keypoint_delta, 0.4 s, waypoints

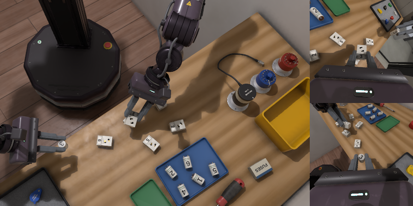R -195 784 154, 74 67 6, 7 0 -100, 20. L 1 807 250, -43 71 -55, -90 -39 20, 30. Camera 883, 7 94 33, 100 -8 0

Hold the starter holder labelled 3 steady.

R500500500502500480499500520 L432517433476495539415469533
